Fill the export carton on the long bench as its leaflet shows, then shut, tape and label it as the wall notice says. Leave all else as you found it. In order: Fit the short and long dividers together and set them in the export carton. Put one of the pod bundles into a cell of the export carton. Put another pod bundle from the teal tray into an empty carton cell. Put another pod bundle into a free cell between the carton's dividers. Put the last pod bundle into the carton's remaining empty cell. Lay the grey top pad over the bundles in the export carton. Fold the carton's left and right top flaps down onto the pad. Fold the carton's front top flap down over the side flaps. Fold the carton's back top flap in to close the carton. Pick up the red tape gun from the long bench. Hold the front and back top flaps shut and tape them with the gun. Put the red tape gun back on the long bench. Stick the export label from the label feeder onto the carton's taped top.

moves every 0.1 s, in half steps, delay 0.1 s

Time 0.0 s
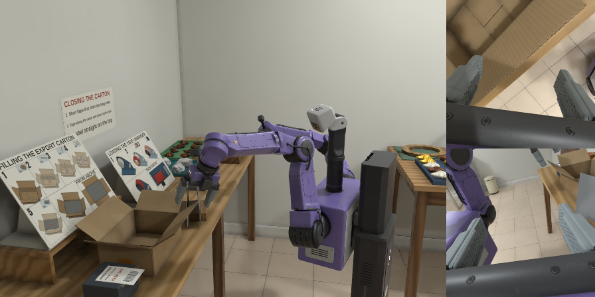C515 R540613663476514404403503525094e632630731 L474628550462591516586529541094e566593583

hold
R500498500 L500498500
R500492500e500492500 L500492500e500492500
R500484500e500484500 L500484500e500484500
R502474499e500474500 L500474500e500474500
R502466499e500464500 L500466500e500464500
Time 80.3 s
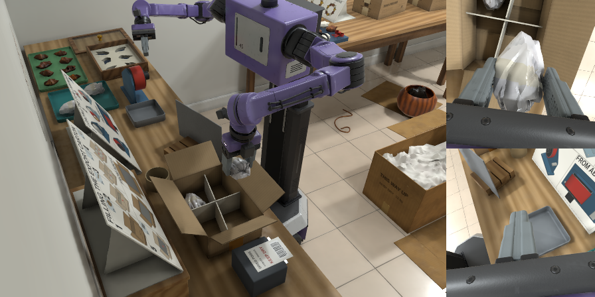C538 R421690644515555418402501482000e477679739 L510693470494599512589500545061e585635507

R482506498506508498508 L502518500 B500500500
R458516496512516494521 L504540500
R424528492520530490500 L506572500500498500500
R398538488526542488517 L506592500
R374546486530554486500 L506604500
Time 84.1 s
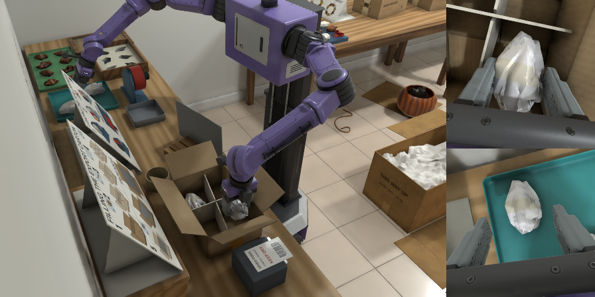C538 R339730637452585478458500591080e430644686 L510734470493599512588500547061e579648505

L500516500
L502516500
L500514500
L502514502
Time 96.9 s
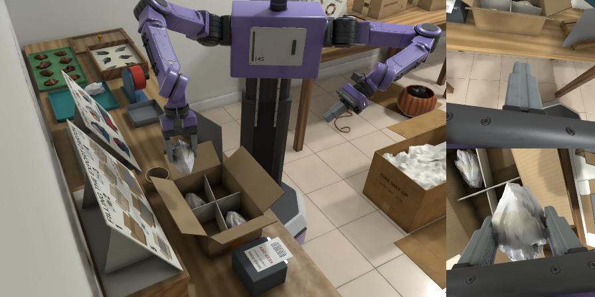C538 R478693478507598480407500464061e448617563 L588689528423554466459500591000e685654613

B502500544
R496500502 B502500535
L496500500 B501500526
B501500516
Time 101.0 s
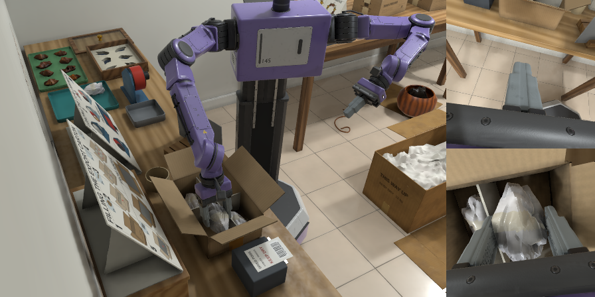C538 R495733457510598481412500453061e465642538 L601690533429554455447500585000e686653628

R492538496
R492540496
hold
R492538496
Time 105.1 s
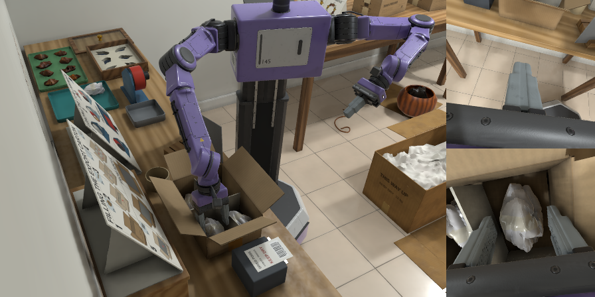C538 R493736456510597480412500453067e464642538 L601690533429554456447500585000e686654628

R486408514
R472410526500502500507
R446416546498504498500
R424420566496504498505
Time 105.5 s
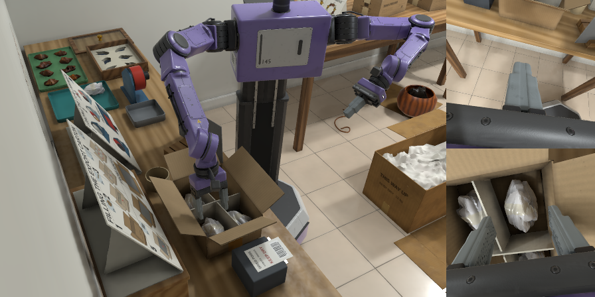C538 R491721459510597480411500453074e458632544 L601690533429554456447500585000e686654628

R406426582496504498500e398446596
R400426588494504498505e396458608
R398428590494504496500e400474618
R400428590496504496504e404496626
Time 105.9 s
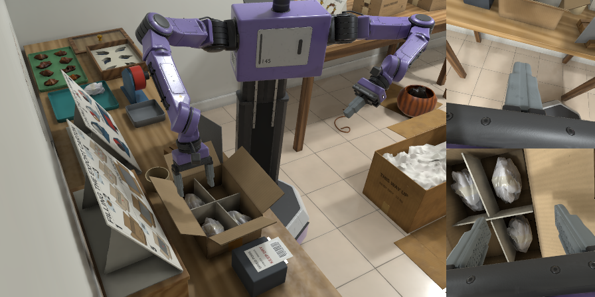C538 R476708471511597476410499456084e441625560 L601689533429554456447500585000e686653628

R400428592496504496500e408518632
R402430590496504498500e410558632
R418442578496502498500e416628610
R434454564
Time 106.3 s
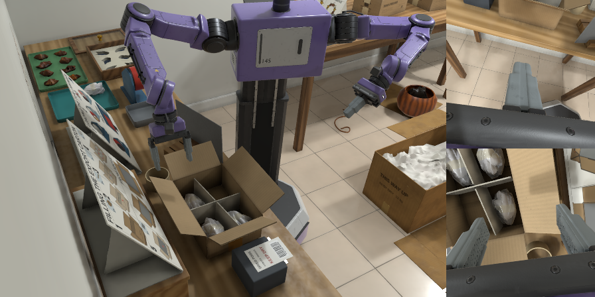C538 R460696485512595472409499458088e425632581 L601690533429554456447500585000e686654628

R442462552498502498500
R444464548e486656540
R444464546e498608532
R454472540500504500500e500556528
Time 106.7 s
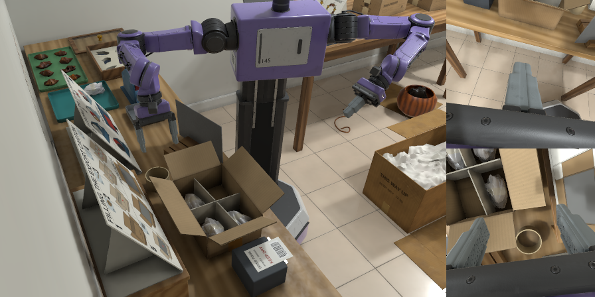C538 R451690494514594470409500458088e421660589 L601690533429554456447500585000e686654628

R470482526
hold
hold
hold
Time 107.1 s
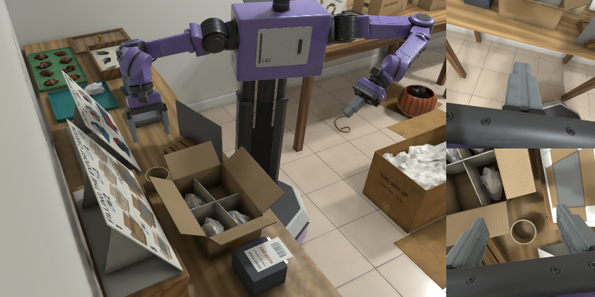C538 R446686498514594470409500459088e421663591 L601689533429554455447500585000e686654628

hold
hold
B500500495
B500500486
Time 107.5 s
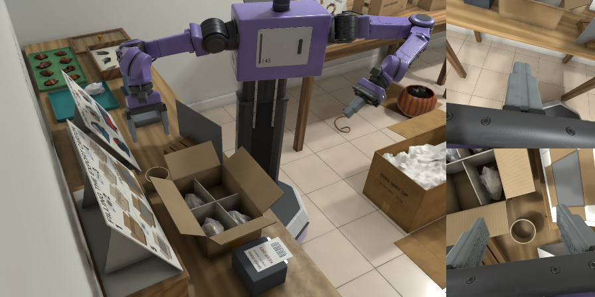C538 R446687498513594470409500459088e421663592 L601690533429554456447500585000e686654628

B500500474
R496500502 B500500464
L496500500 B500500455
B500500447
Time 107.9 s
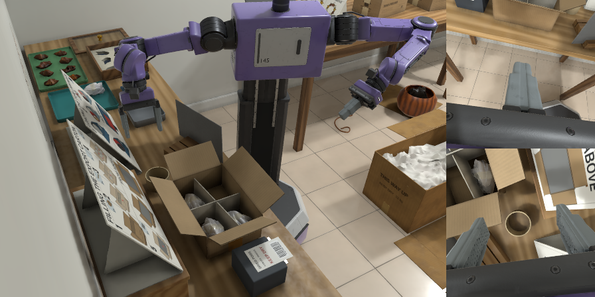C538 R436687506511595469406500466088e418663604 L593690530426554461454500589000e685654615

R498500502 B500500439
B500500432
R498500502 B500500426
L498500500 B500500421
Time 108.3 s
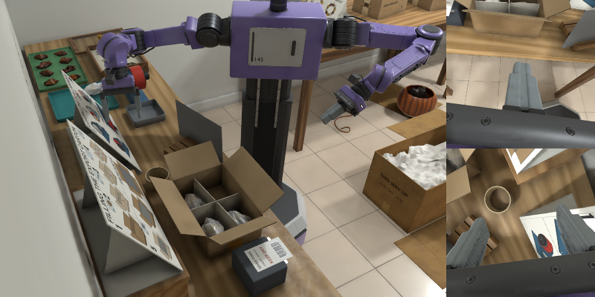C538 R416687529505595468401500484088e415664629 L575690524420554475470500595000e680653590

R498500502500502500500 B500500417
B500500414
B500500413
B500500413
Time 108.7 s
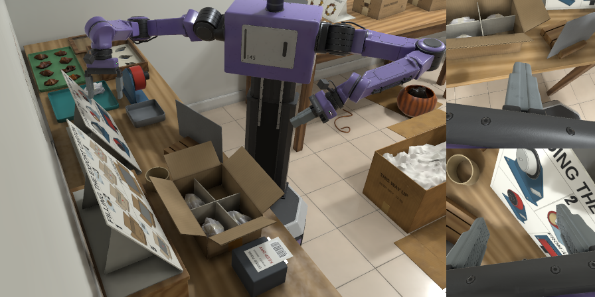C538 R395687563498595467400500508088e418664661 L548690521416554494493500600000e666653560

B500500414
B500500417
B500500420
B500500425
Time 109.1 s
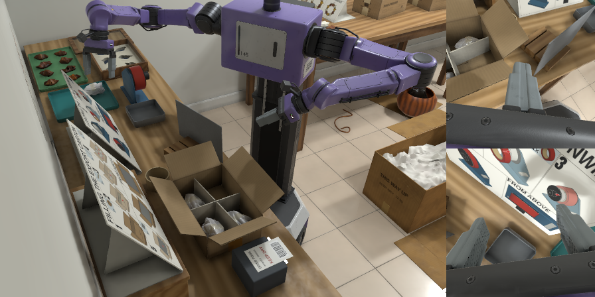C538 R383687602490595469405500531088e429664691 L522690524417554514517500599000e646653535

B500500431
B500500438
B500500446
R502500498 B500500454
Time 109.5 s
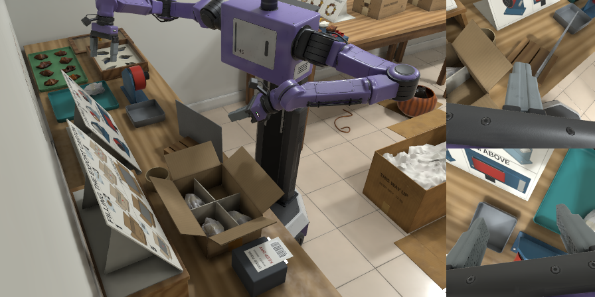C538 R381687634484595471413500549088e442664712 L502690532422554530536500593000e627653519

L502500498 B500500464
R500500496 B500500474
B500500484
R500498496500498500500 L504500498
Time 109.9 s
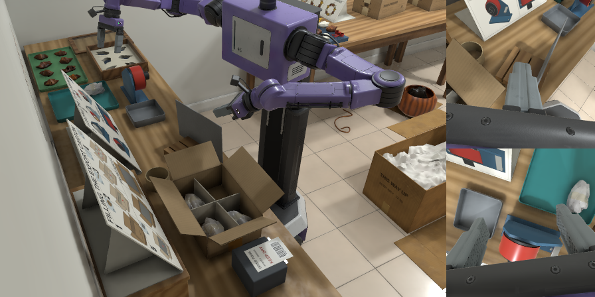C538 R382687650482594473418500557088e449663720 L493690536425555537544500590000e618653513

hold
hold
L500498500
R500500500
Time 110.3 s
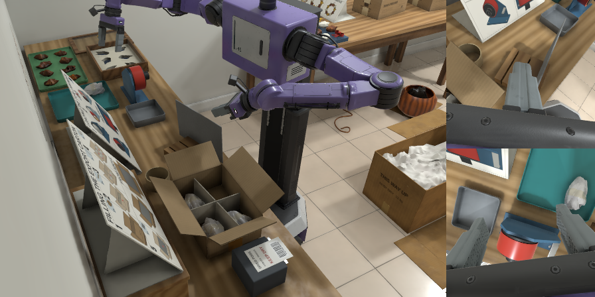C538 R382687651482594473418500557088e449663721 L493690537425554538545500589000e618654513

hold
hold
R498502502
R488512510
R474526520e502490504
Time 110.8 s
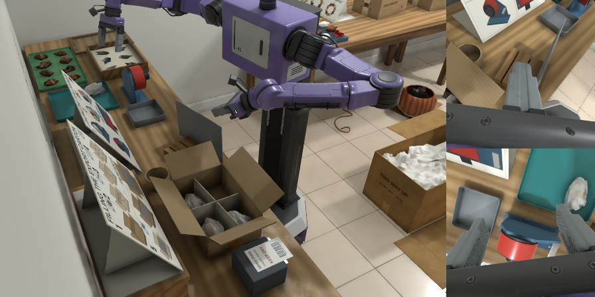C538 R382687651481594473418500557088e449663721 L493689537425554538545500589000e618654513

R452544536e504484506
R434560550500498500500e502474506
R422572560e492472498
R414580564
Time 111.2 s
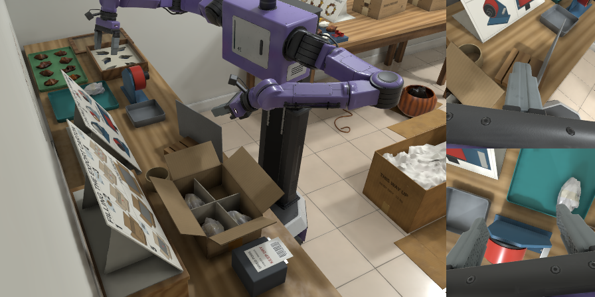C538 R373695657482595473417501556088e449660721 L493689537425554538545500589000e618653513

R412582566
R410582568500498502500
R412582568
R416582566
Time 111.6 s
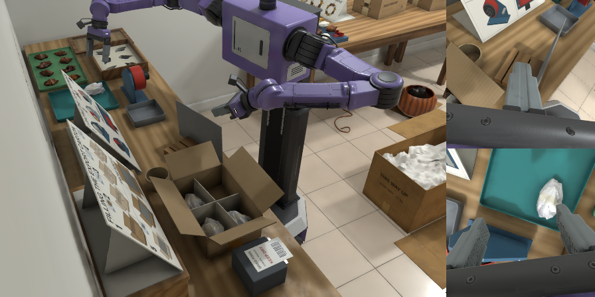C538 R359709668483595472417501555088e445652718 L493689537425554538545500589000e618654513

R432586550
R452590532
R472586512
R486576504
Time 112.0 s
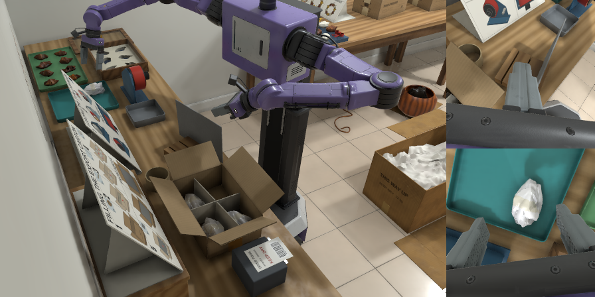C538 R350723674483595473417501555088e437646708 L493690537425554538545500589000e618654513

R494550500
hold
R500508498
hold
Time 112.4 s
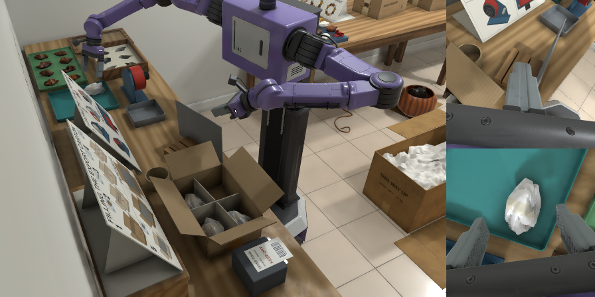C538 R349729674482595473417500555088e436647706 L493690537425554538545500589000e618654513

hold
hold
R500506500502508500500
R500512498502516498500
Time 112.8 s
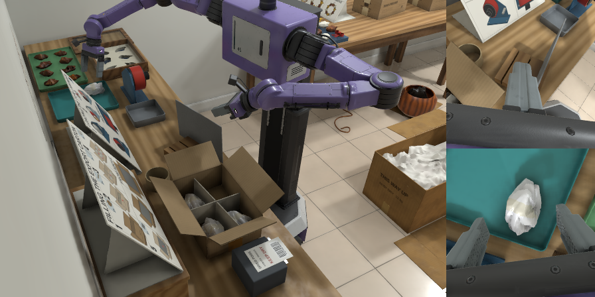C538 R349729674482595473417500556088e436647706 L493690537425554538545500589000e618654513

R500520496504528496500
R500528496504536496500
R498534496504542496500
R498538496504542496500
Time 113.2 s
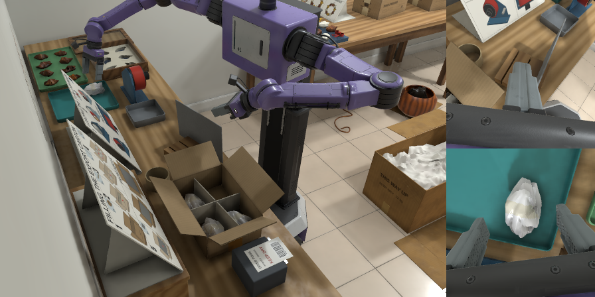C538 R349733674479595478428500570088e435647704 L493690537425554538545500589000e618654513

R498544494504534496500
R496548494504524498500
R494552496
R492554496500506500497
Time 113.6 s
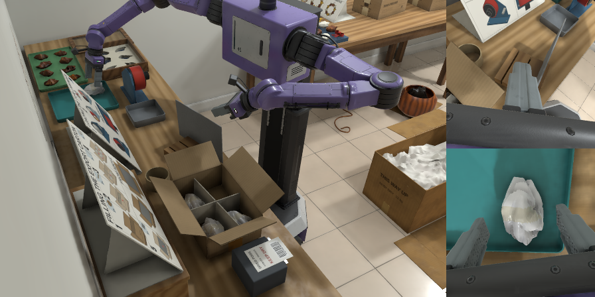C538 R348741673478596484440500580088e432648700 L493690537425554538545500589000e618654513

R494554496
R494550496
R496534496
R498518498
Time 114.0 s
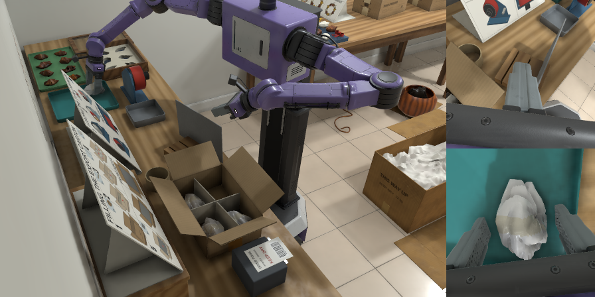C538 R347749672478596484441500581085e430652695 L493690537425554538545500589000e618654513

hold
R500500500500500500497
hold
hold
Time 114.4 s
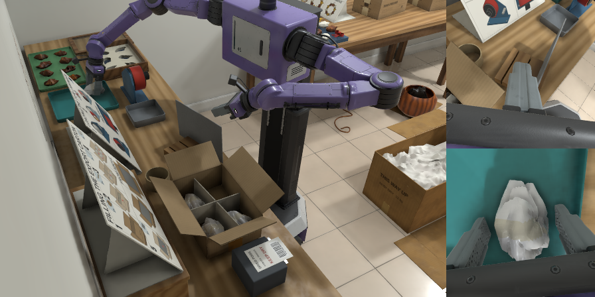C538 R347749672478596483441500581082e430653695 L493689537425554538545500589000e618654513

R500500500500500500497
hold
R500500500500500500497
hold
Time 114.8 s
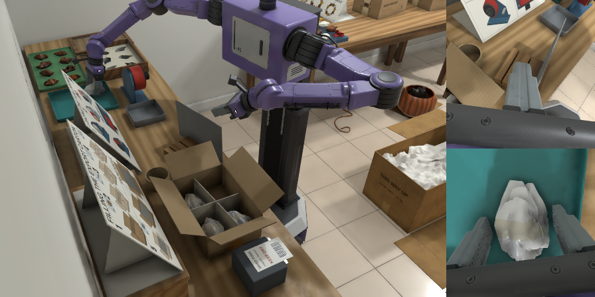C538 R347749672478596483441500581076e430653695 L493690537425554538545500589000e618654513

R500500500500500500497
hold
R500500500500500500497
hold
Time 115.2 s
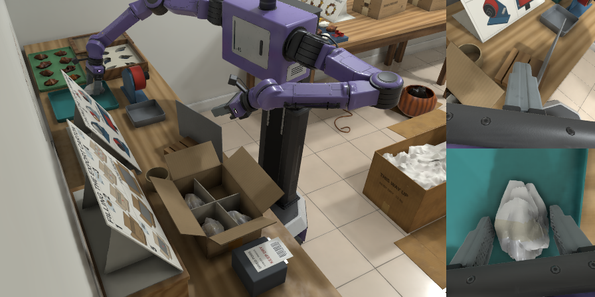C538 R347749672478596483441500581070e430653695 L493690537425554538545500589000e618654513

R500500502500500500497
hold
R500500500500500500497
hold
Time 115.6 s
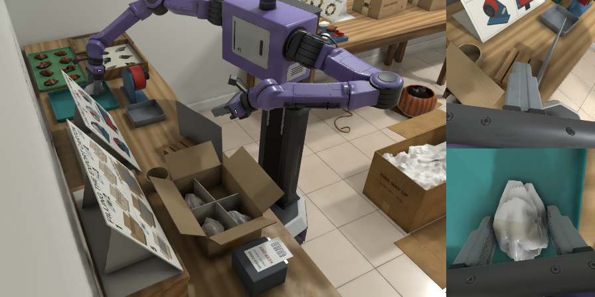C538 R347749672478596483441500581064e430653695 L493690537425554538545500589000e618654513

R502500500500500500497
hold
R500500500500500500497
R500500500
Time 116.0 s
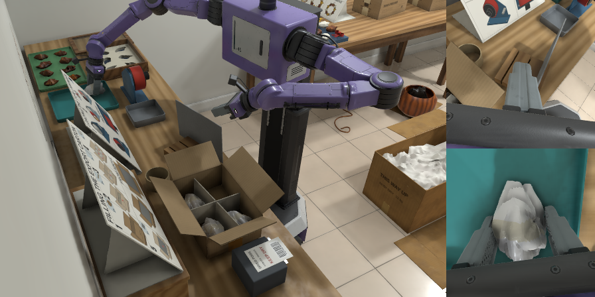C538 R347750672478596483441500581061e430653695 L493689537425554538545500589000e618654513

R500500500500500500497
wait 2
R500476500500500500497
R500452500
R502424494500498500500
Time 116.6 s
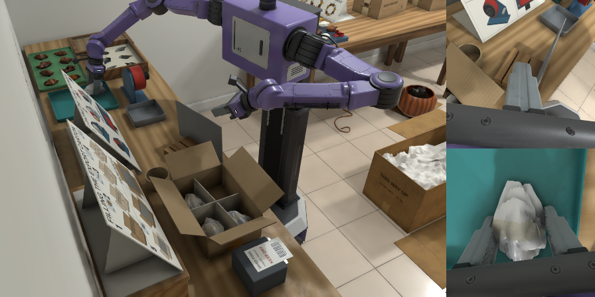C538 R347747672478596483441500581060e430651696 L493690537425554538545500589000e618654513

R510410486502496500500
R526404464502492500500
R542406438504488500500
R558412414504484498500
